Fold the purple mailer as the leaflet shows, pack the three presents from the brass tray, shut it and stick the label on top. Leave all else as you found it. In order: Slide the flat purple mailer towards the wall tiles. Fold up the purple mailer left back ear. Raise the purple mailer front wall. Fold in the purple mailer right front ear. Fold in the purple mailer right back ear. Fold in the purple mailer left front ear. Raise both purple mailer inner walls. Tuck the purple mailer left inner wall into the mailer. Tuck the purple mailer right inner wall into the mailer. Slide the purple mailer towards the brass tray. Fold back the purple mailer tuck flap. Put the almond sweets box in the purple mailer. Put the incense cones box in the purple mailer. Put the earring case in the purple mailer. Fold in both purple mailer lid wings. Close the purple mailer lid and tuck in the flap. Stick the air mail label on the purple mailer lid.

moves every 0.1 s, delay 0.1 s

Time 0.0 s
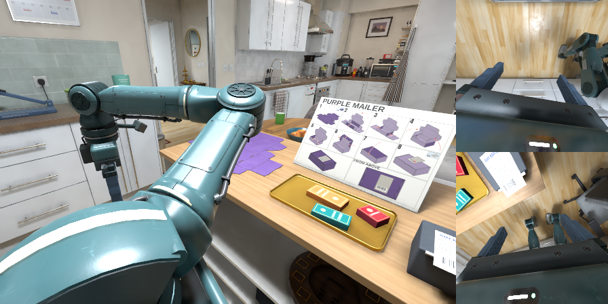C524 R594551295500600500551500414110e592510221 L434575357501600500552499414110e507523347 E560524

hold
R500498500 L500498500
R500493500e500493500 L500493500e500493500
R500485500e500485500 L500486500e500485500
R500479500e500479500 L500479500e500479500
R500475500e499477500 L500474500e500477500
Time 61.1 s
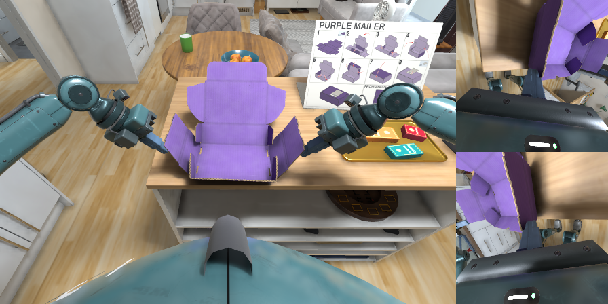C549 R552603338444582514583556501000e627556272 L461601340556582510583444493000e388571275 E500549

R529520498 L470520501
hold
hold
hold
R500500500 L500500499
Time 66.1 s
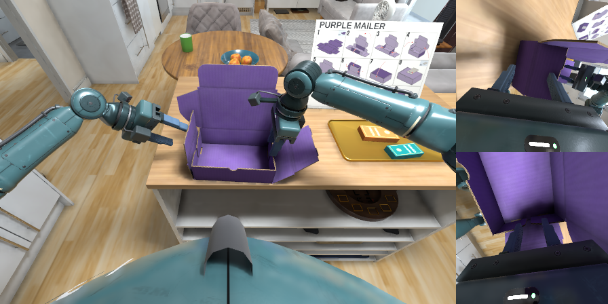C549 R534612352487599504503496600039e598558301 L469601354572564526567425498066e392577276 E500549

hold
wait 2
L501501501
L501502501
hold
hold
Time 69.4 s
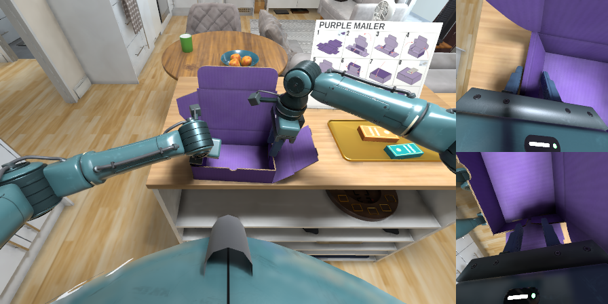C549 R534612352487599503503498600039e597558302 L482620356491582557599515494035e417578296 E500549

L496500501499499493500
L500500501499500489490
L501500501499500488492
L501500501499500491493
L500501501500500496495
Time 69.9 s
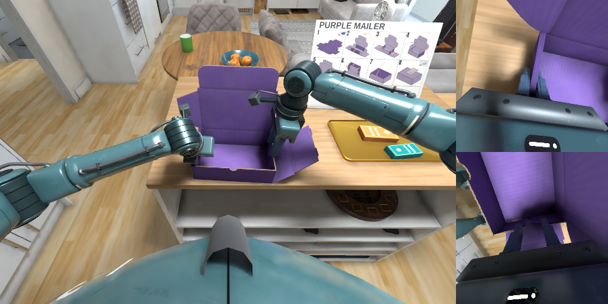C549 R534612352487599503503498600039e597558302 L481620356504583556600499494009e412579292 E500549

L499500501500500500495
hold
L499500501500500500500
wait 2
L499504502500500502500
L498511504500500506500
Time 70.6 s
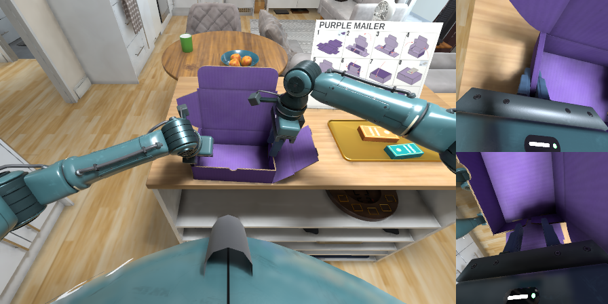C549 R534612352487599502503498600039e597558302 L481620356505583556600498494009e411580292 E500549

L498517505500500508508
L497522505500499507500
R501511499 L498522504
L498519501499499504504
L498520501
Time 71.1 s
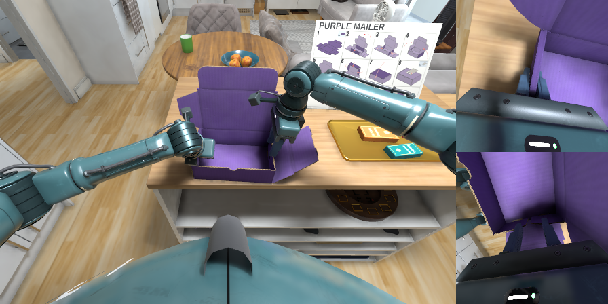C549 R534612352487599503503498600039e597558303 L481623358501583556600503493011e413580293 E500549

L498522501
hold
L498522502
hold
hold
L498523502
L498525502
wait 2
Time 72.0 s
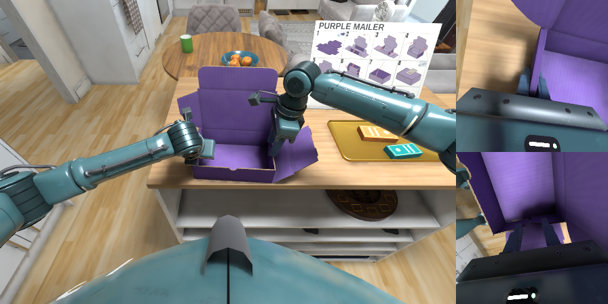C549 R534612353487599503503497600039e597558303 L481623358501583555600503493011e413581293 E500549

hold
L498526502
L498527502
L498528502
hold
L498527502
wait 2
L497521501502499504490
L496517500
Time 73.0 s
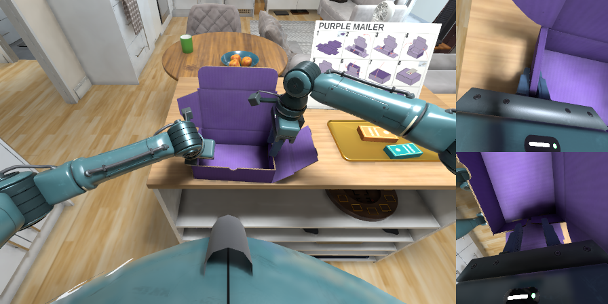C549 R534612353487599503503497600039e597558303 L481624358501584555600503493011e413581293 E500549

L496516499
L496516500502499504500
L496520500
L496524501
L496527501
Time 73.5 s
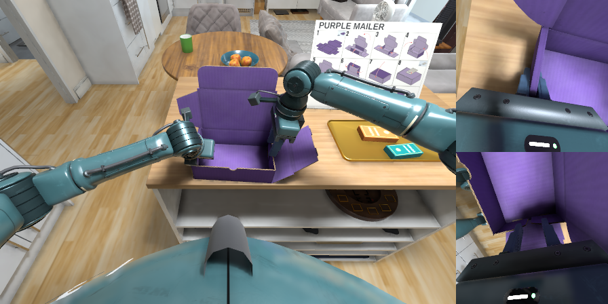C549 R534612352487599503503498600039e597558303 L481624357502584555600502494010e413581293 E500549

L496529501
hold
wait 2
L495530501502499505510
L495530501502499505503
L496530502
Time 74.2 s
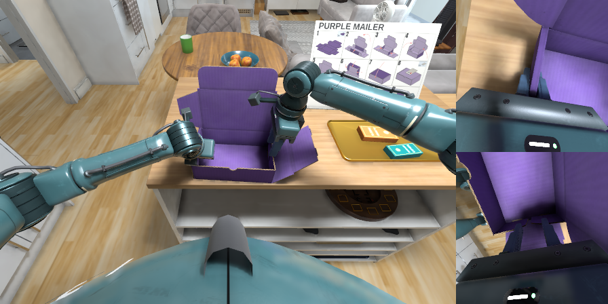C549 R534612353487599503503497600039e597558303 L481624358501584554600502494015e413581293 E500549

hold
hold
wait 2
L494526502504498505485
L493523501504498507500
L491522501504497509500
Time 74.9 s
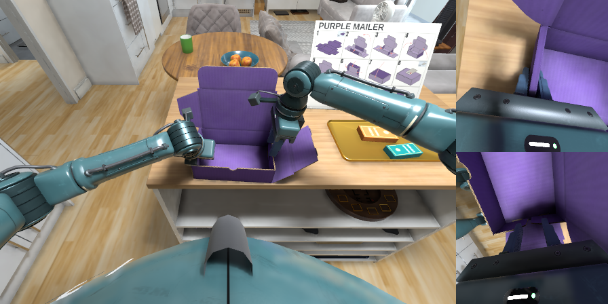C549 R534612353487599503503497600040e597558303 L481624358502584554600503492014e413581293 E500549

L490521502504497511500
L491521502504497511500
L492522502
L492525502
L492528502
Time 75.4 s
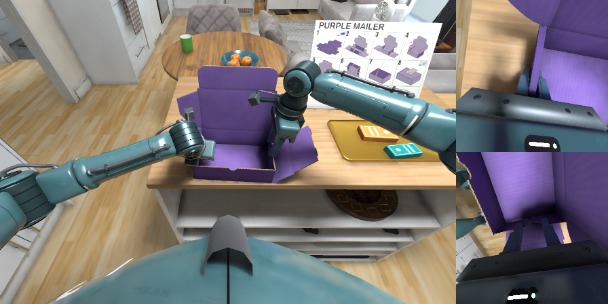C549 R534612352487599503503498600039e597558303 L480624357499584554599507491012e414581293 E500549

hold
hold
hold
L492529502504497508510
L492530502
L492532502
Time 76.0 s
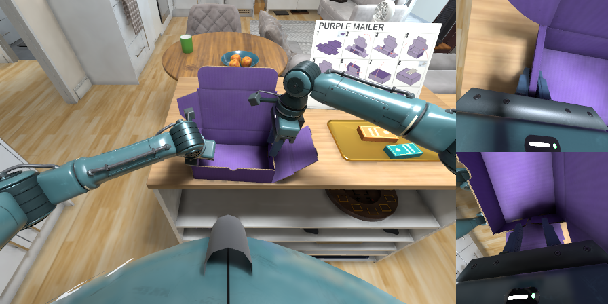C549 R534612353487599503503497600039e597558303 L480624358499584554599507491014e414581294 E500549

hold
L495533501
L495533501503498503493
R500503504499500500500 L500503503499500500500
hold
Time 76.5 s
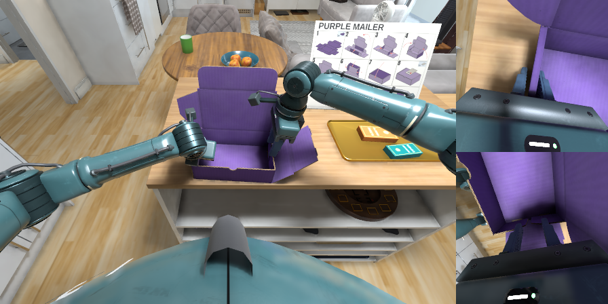C549 R534612353487599503503497600039e597558303 L480624358495584555599511493021e415581294 E500549

L498503505503499502505
hold
hold
L501505501504499495488
R500502499 L502505502505499490500
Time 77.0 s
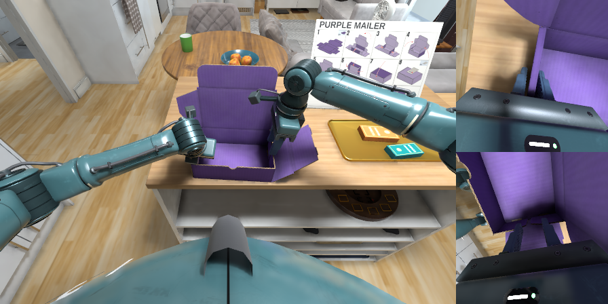C549 R534612353487599503504497600040e597558302 L480624357495585553599511492021e415580293 E500549

R500496499 L501506501504499492500
R501487498499500500510
R503467492499501501500
R507454484498504502500
R513458483495514506500 L499507500502500500497
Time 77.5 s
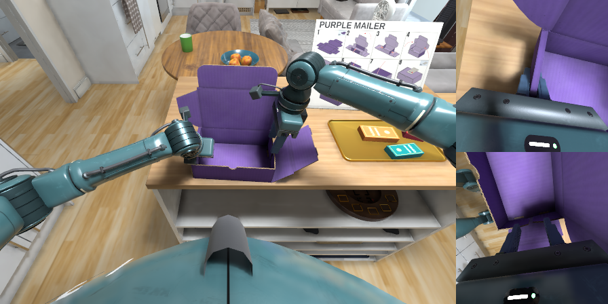C549 R534605351487599502504498600050e599555302 L481623358503583556600500494010e413582291 E500549

R520472487490523511500
R527488492488528514500
R531498495488528515500e531503472
R533502497488528515500
R533502498488528514500
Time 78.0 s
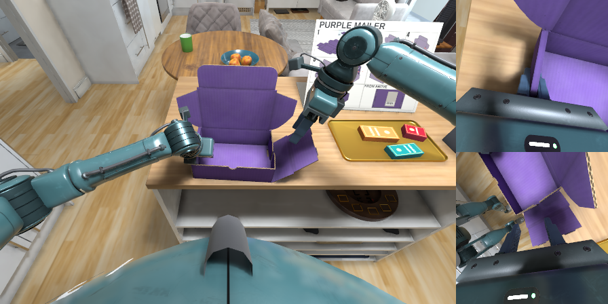C549 R545592344468595496540517590050e612553292 L481623358504583556600499494009e412582291 E500549

R533503499488529514500
R534503499488529514500
R534503500489528514500
R533504500489528514500
R531509502489528515500
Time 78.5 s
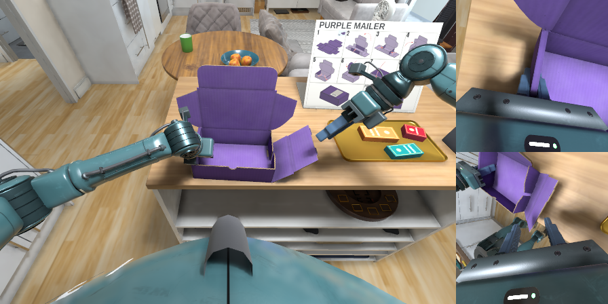C549 R563593344443582501570548553050e625555275 L481623358504583556600499494009e412582291 E500549

R528515505488528515500
R518523510488528514500
R506531513489527513500
R488539513493518509500e496513502
R475540511497508504500
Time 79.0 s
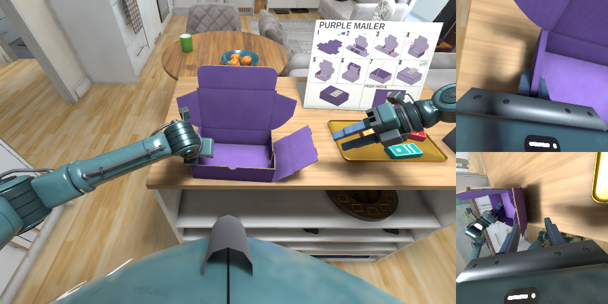C549 R575602347429568519569572503050e630557264 L481623358504583556600499494009e412582291 E500549

R479526507499503501500
hold
R500501501
hold
R498499501500500500505
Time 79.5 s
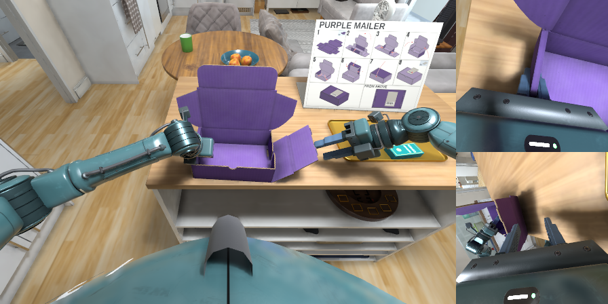C549 R568613350428565523566575495050e628561267 L481623358504583556600499494009e412582291 E500549

R490490503501501500500
R480482505503502500506
R474480505503503500500
R471484504503503500505
R469488504503503500500
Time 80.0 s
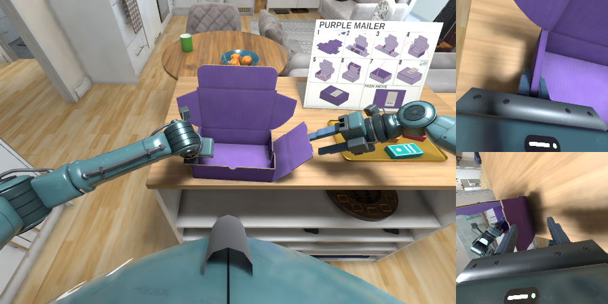C549 R561607351428565526566575496060e627560268 L481623358504583556600499494009e412582291 E500549

R467492503503504500506
R466498503503504500500
R466502503504504500500
R467508502504504499500e492503512
R468511501504505497490e491502514
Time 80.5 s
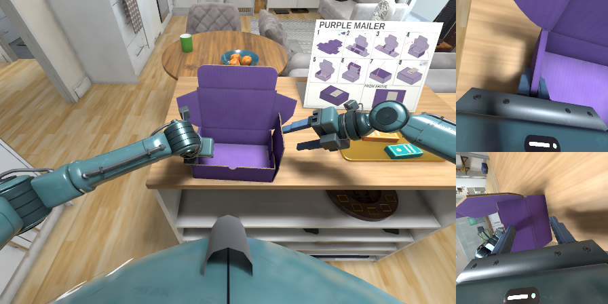C549 R544604353431563535566575496071e625562273 L481623358504583556600499494009e412582291 E500549

R472511501504505489500e489496520
R478511501504504479484
R486512503504504472500
R493515505504504470496
R498516507505504470500
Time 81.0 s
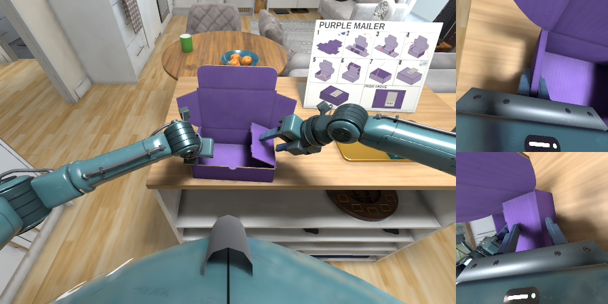C549 R531609353452575546583556496054e617561284 L481623358504583556600499494009e412582291 E500549

R500519507505503470491
R502521508505502469500
R502523507504501471496e464502526
R506522502501501473500
R510521498499500478485 L500507500501501501500
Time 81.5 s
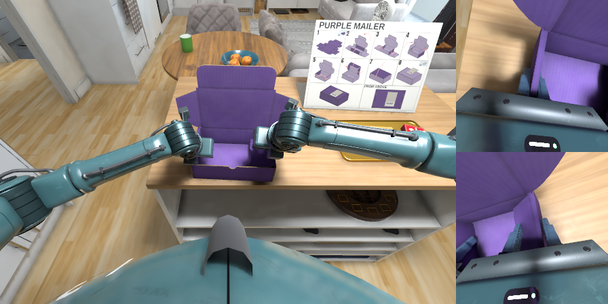C549 R531617356498583556600506495040e601562298 L480623358503583556600500495009e412582291 E500549

R511513497498500486500
R508507497499500495481
R507506498499501502500
R506506499498501507490
R505506499498501509490
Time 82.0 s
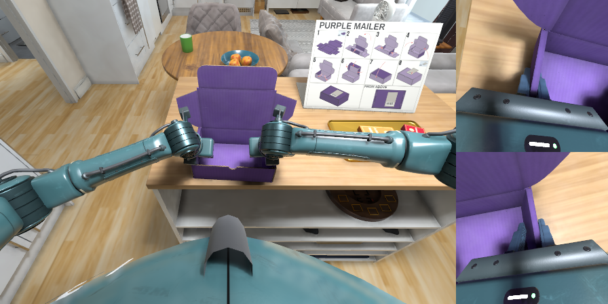C549 R533620356511581557599490495024e597563300 L481623358504583556600500494009e412582291 E500549

R504505500499501508490
R504503500499501505480
hold
hold
hold
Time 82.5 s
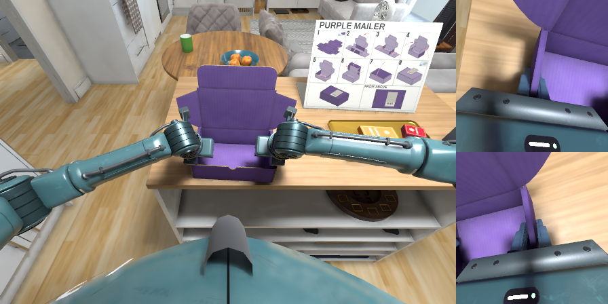C549 R534621355500583556600504495020e602564297 L481623358504583556600500494009e412582291 E500549

hold
R499501501500500500500 L500501501500500500500
hold
hold
hold
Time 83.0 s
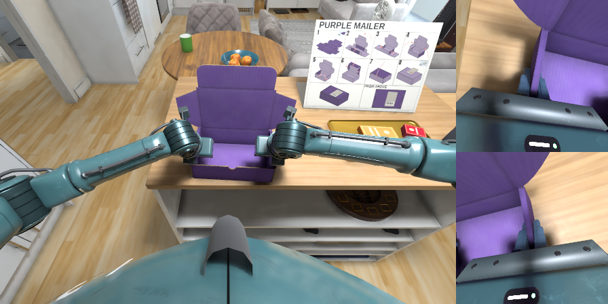C549 R534621355502583556600502494010e602564297 L480623358504583555600499494009e412582290 E500549

hold
R499503500500499501507 L501502500
R500510502500498497500 L501507500
R501517504499498493500 L501512500
R502521503498499493500 L501515500
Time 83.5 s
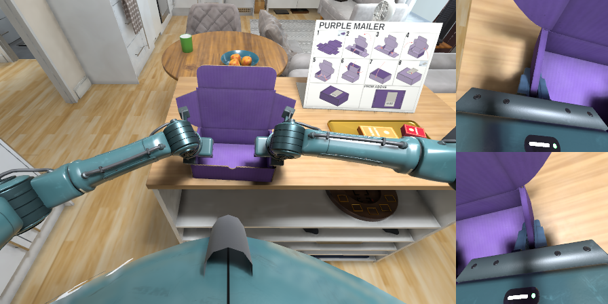C549 R534622356504582557600499495010e601564298 L480623359504583556600499494009e412582291 E500549

R503520502498499495500 L501518500
R504519501498500493500 L501521500
R506520501498500492500 L501523500
R505522501498501493504 L501524500
R505522501498502495510 L501525500
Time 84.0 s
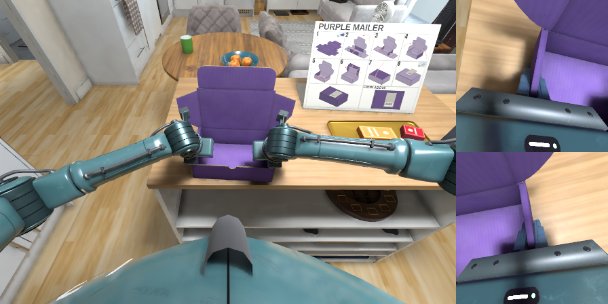C549 R535625358508582557600492498012e598566300 L480624360504583556600499494009e413582292 E500549

R505519501
R505517501499502495500 L501525500
R504518502
R504521503
R503522502501501498492
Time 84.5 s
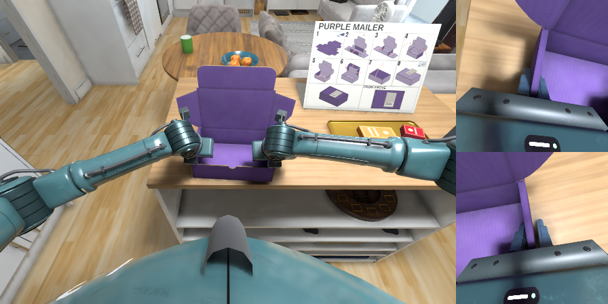C549 R535626357510583555599489497022e597566301 L480624359504583555600499494009e413582292 E500549

R503523502
hold
hold
hold
hold
R505514502503504502494 L500517499502500501500
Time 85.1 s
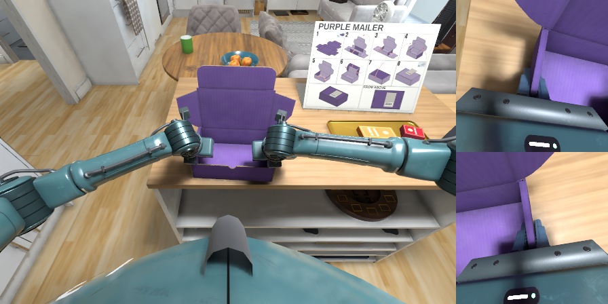C549 R535626357509584554600491498015e598566300 L480624360504583555600499494009e413582292 E500549

R507507503505505506500 L502510499502499501500
R523506508505504504500 L517509503502498501500
R541506515504501501500 L535508508503497501500
R551506519504500499500e528490482 L545508513
R552507520503499498500 L546508514503497501500
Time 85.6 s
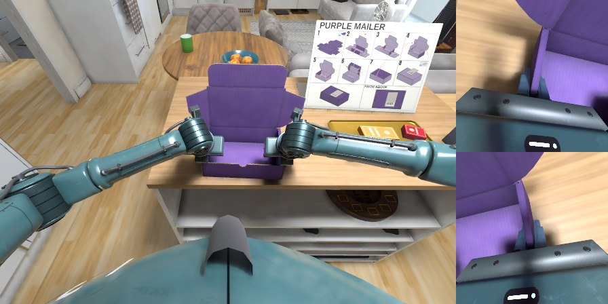C549 R544625359503583555600499496010e605565295 L490624360503584555600499496009e419583294 E500549

R551507519 L544508514e546499512
R551507519502500498500 L545508514503498501500e547496510
R551507519502500498500 L545508514503498501500
R548507518502500499540 L542507513503497501500
R533507512502500499540 L527507508
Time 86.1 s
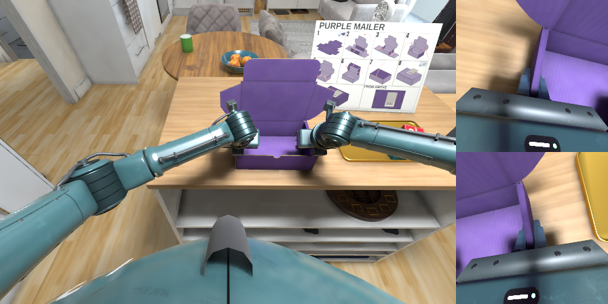C549 R567625368502583556600499499010e616559287 L513624367501584555600499499009e444582300 E500549

R517507506502501499540
R506507502501501499540
R505508502501501499538 L500507502
hold
hold
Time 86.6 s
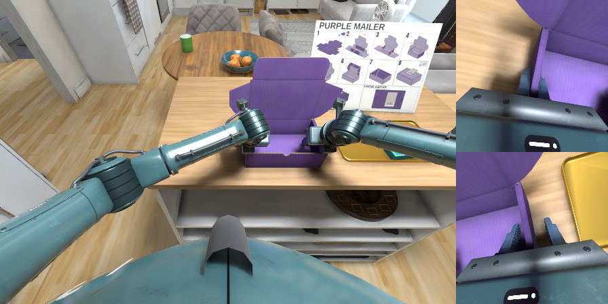C549 R572625370503582557600498499055e618558285 L517624368500584555600499501009e451580301 E500549

hold
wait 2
R504507501
R504500496
R504490489
R503472479
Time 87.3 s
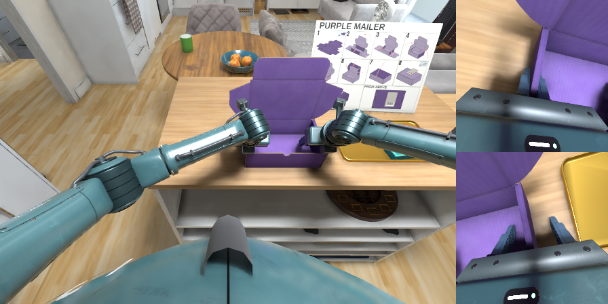C549 R572624369503582557600497498070e618558285 L517624368500584555600499501009e451580301 E500549

R500455474501498499500
R496453479500492495500e514477487
R492456489500485490500
R489461499500479486500
R487464505500475483500
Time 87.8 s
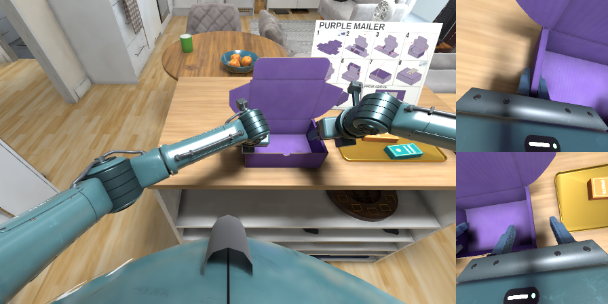C549 R571604359503581558599490509070e625549278 L517624368500584555600499501009e451580301 E500549

R486465509500474482500
R485466509500474482500
R485466509500474482500
R486466508501474482500e492480512 Le499503498
R486466508501474482500
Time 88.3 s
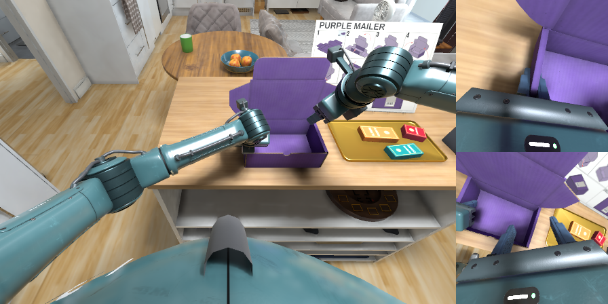C549 R563585362501581559577461551070e622541284 L517624368500584555600499501009e451580301 E500549

R485466508500474482500
R485466509500474482500
R486467511500474482500
R487471517500473482500
R489478524501475483500
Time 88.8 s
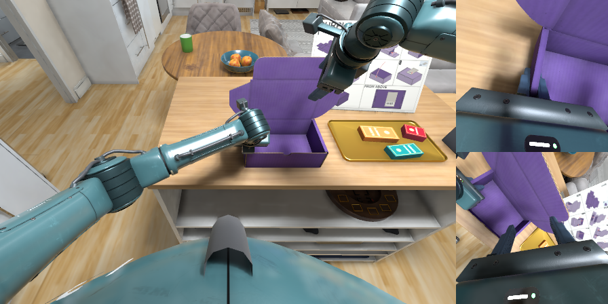C549 R556567366499580560529443577070e616531290 L517624368500584555600499501009e451580301 E500549

R494497535501484489500
R498513540
R500515528500499499500e488504511
Re496499503
hold
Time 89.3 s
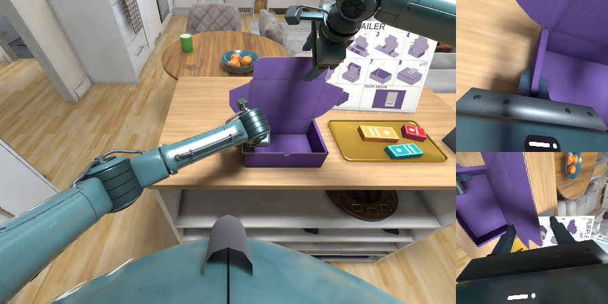C549 R552565381498580560500440580070e608529297 L517624367500584555600499501009e451580300 E500549

hold
hold
hold
R501503502
hold
R501503502
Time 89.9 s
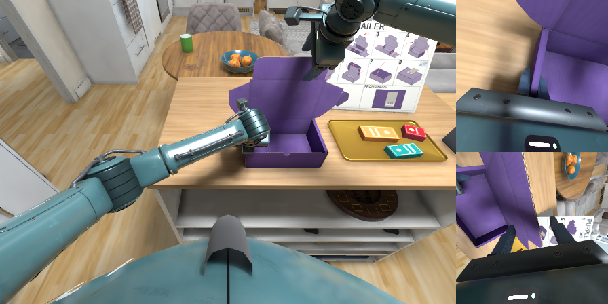C549 R552565381498580560500440580070e608529297 L517624368500584555600499501009e451580301 E500549

hold
hold
hold
R498510497500500500475
R496518493500500500460
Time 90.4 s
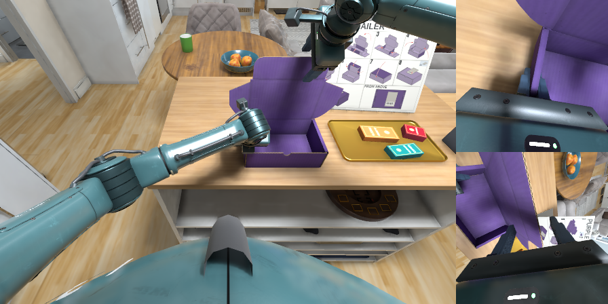C549 R552565381498580560500440580069e608529297 L517624368500584555600499501009e451580301 E500549

R497516495500500500460
R500506499500500500460
R501504501499500500460
R500502501499500500463
hold
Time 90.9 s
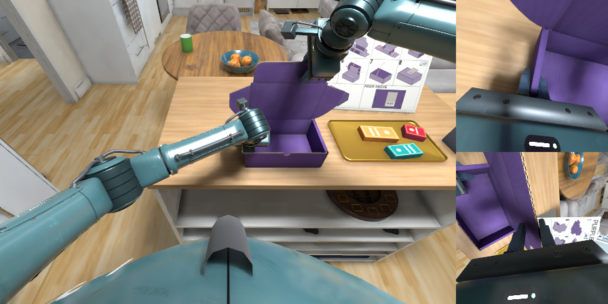C549 R551570379498580561500439580024e609531297 L517624368500584555600499500009e451580301 E500549

hold
hold
hold
hold
R501498504504500500500
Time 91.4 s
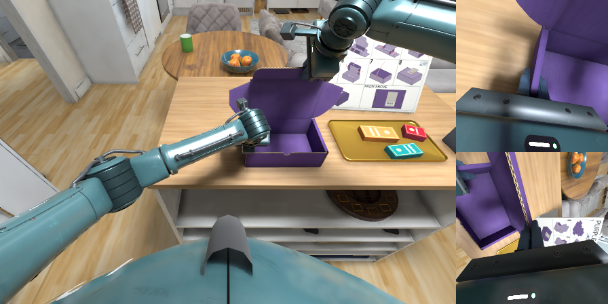C549 R551571379498581559500441581002e608531297 L517623368500583555600499501009e451580301 E500549

R501501512513500500500
R502505519523501501500
R502508520530501501500
R501509518532501500500 L499508501
R501510515532501500500
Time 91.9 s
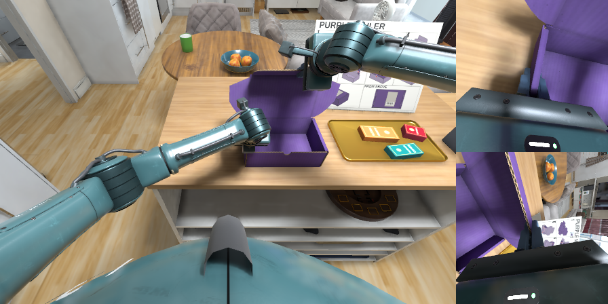C549 R551573385497557582500418557002e611537295 L517624368500584554600499501009e451580301 E500549

R501510512531501500500
R501511510531501500500
R501510507529501500500e494535497
R501507504517501500500
R501504502505501500523
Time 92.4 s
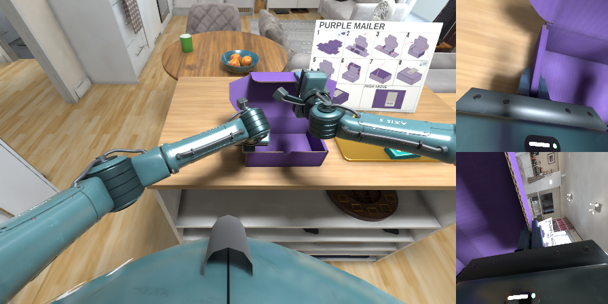C549 R551577390497504600500400504002e612556292 L517624368500584554600499501009e452580301 E500549

hold
R501503502
hold
hold
hold
